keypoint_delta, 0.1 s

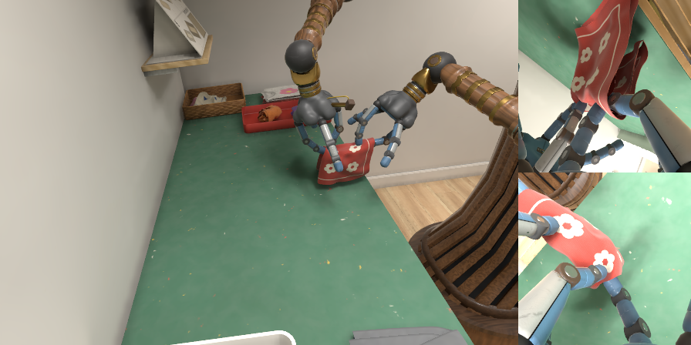R 150 497 912, 23 97 2, -97 23 -9, 0, tips 0 -9 178, 141 0 160, 1 10 177, -140 0 160. L 260 499 923, -70 71 -6, 70 71 7, 0, tips 0 9 178, 139 0 161, 0 -10 177, -140 0 160. Base. Camera 644, -5 52 85, 99 10 0

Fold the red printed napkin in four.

R490481484502500500502500500t500506497i500500500m499491494r501500500 L492482484500499500500499500t500497498i501500499m500511493r501500500 B500500500
